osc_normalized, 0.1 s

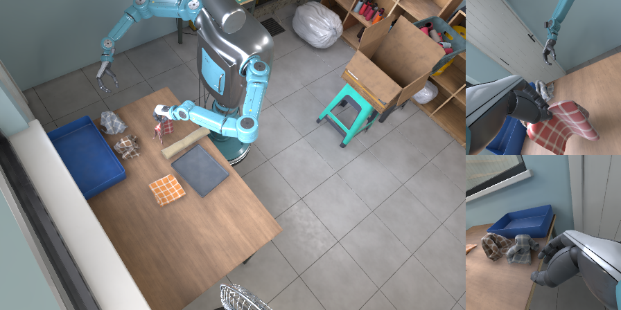R 587 -258 101, -11 82 -56, 98 0 -20, 30, tips 15 24 125, 21 69 125, 4 70 125. L 502 82 162, 9 -14 -99, -52 84 -17, 0, tips 13 -37 126, 17 -53 126, 5 -52 126. Base. Camera 932 908 1505, -39 -31 -87, -78 61 13

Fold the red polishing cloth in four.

[0.000, 0.000, 0.000, 0.000, 0.000, 0.000, 0.37, 0.000, 0.000, 0.000, 0.000, 0.000, 0.000, 0.000, 0.000, 0.000, 0.048, 0.076, 0.005, -0.020, -0.016, 0.111, 1.00, 0.000, 0.000, 0.000, 0.000, 0.000, 0.000, 0.000, 0.000, 0.000, 0.000, 0.000, 0.000]
